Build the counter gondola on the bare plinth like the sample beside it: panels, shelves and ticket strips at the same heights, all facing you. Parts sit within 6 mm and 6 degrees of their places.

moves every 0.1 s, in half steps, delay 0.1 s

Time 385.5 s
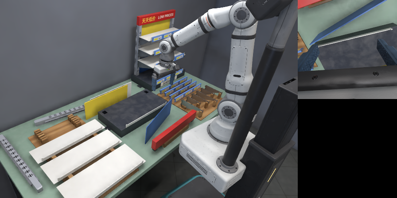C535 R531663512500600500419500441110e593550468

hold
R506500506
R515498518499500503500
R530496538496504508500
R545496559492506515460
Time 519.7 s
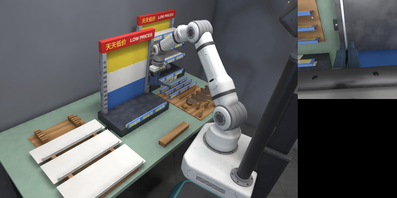C535 R528696577501600500431500428002e564584510

hold
R500498500
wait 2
R496500501
R493500504
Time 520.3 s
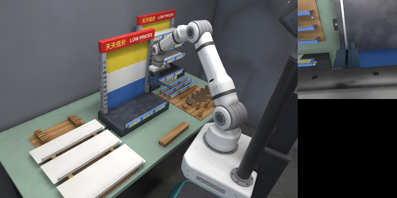C535 R528696577501600500431501428002e564584510

R493504504
R497508503
R498510501
R500510500
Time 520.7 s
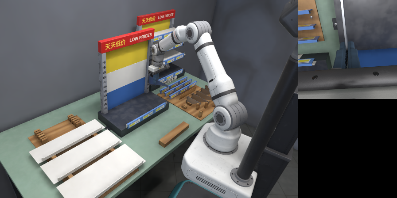C535 R527697578502600499431501428002e563585511

R503508497
R506504494
R506502494
hold
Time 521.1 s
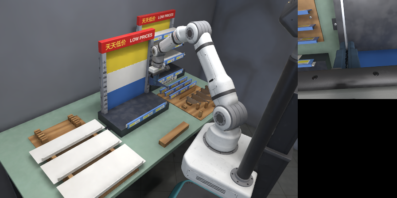C535 R527698577501600501431501428002e564585510

hold
R505502496497500499521
hold
hold
hold
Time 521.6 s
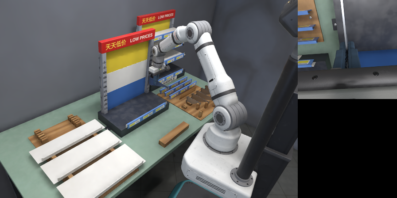C535 R528698577501600500431500428012e564585510

hold
hold
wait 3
R500490500
R500480500
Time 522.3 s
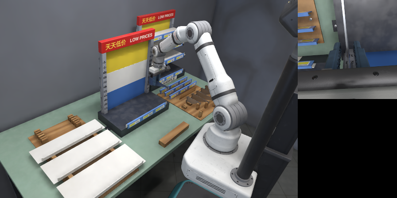C535 R528698577501600499431500428023e564585510

R503464501
R509454501500500500512
R527446506
R550446510
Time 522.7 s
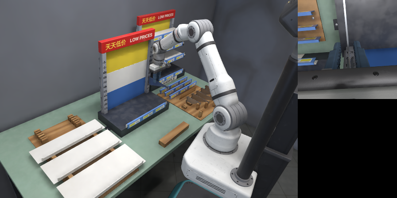C535 R529691577501600500431501428023e567581507

R578458518
R601474525
R615496528500502500500
R620516531
